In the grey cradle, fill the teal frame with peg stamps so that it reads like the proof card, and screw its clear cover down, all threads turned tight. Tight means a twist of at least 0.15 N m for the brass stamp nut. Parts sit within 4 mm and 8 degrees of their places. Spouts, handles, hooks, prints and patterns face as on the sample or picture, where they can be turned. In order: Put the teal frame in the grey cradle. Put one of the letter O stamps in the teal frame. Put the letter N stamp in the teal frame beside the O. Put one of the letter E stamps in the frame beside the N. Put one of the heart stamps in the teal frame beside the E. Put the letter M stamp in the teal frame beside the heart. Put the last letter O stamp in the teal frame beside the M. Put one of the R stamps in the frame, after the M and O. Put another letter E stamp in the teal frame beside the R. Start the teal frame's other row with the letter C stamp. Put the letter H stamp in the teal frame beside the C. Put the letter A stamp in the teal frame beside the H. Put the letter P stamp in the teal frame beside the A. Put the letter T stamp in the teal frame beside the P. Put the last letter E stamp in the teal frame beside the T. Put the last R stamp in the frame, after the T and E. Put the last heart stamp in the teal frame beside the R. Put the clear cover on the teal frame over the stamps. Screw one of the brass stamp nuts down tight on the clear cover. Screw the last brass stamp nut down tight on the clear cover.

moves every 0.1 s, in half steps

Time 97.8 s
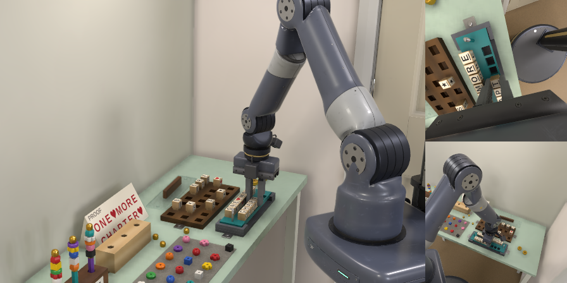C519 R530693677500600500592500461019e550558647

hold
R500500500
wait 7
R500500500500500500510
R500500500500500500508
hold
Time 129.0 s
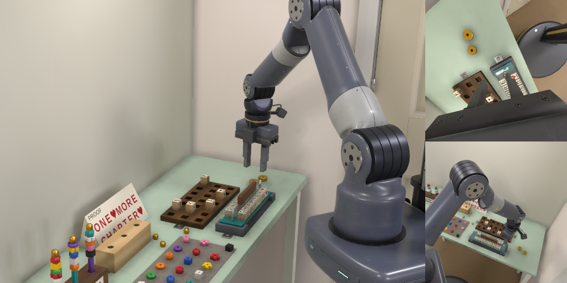C519 R532679706500600499579500439042e557561654

R521530589502522498500
R518530582502520500500
R517530574502518500500
R514524560502514500500
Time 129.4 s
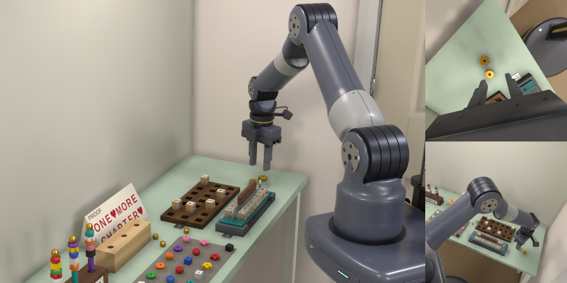C519 R536686725500600500569499427042e558573665

R509518547500512500500
R507510531500508500500
R504506519502504500500
hold
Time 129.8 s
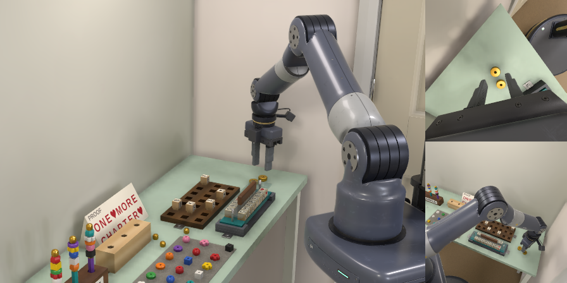C519 R538689733500600500564499423042e559579670

hold
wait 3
R498498498
hold
hold
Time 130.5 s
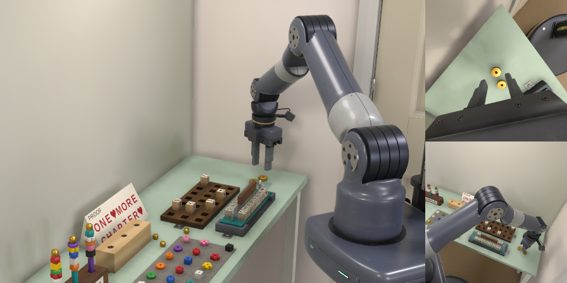C519 R538689733500600500564500423042e559579670

hold
R504516498
R508532501
R506540501
R502538498
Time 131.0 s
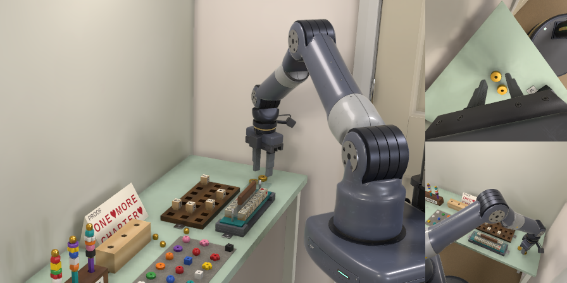C519 R539695733500600500564500423042e559583672

R502528498
R500516498
R500506498
hold
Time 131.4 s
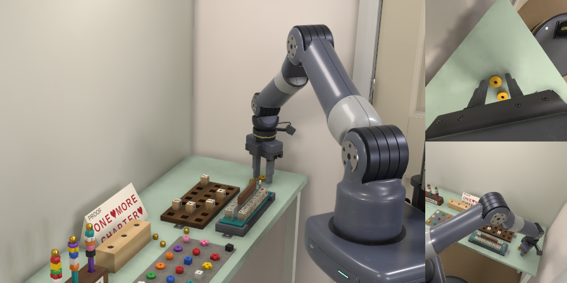C519 R539700733500600500564500423042e558586673

R500498498500500500460
R500498498500500500460
R500498498500500500460
hold
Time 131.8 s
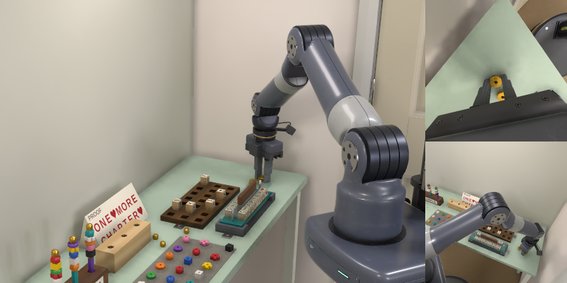C519 R539700733500600500564500423025e558586673

hold
hold
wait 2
R500480498
R500460496500498500500
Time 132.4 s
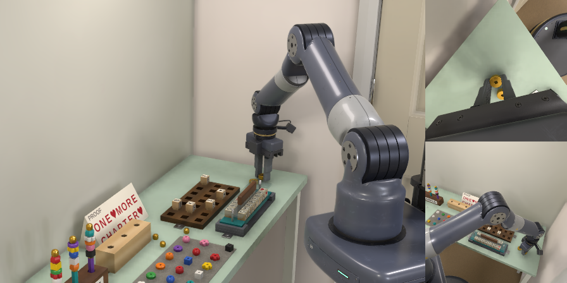C519 R539697733500600500564500423024e558585673

R498454482500486500500
R496456463500470500500
R492456437500444500500
R491456415500424500500
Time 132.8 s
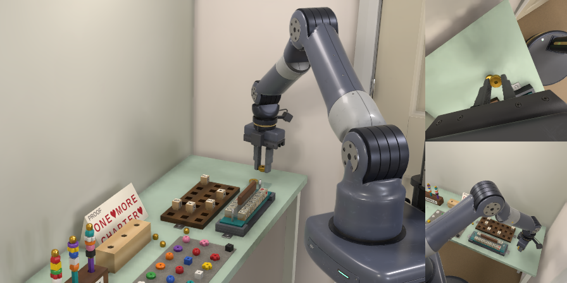C519 R537688723500600500585500447024e559574666

R489456406500418500500
R491460409500420500500
R492468421500430500500
R492478437500444500500
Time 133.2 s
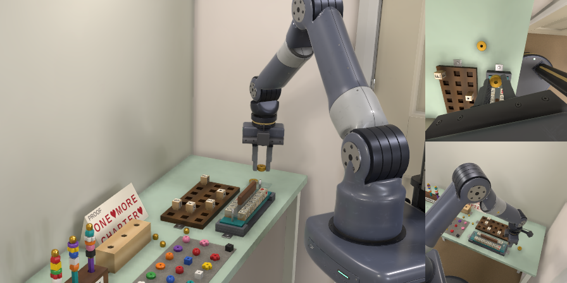C519 R535680705500600501600500500024e558560654

R495494453500460500500
R497508466498472500500
R498516482498484500500
R499516494
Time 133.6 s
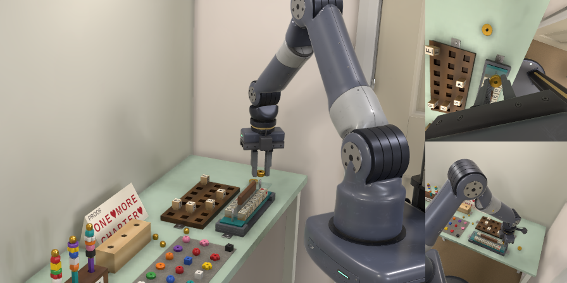C519 R534682699500600500598500519024e557558651

R500510498
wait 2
R500498500
hold
R500504500502500498500
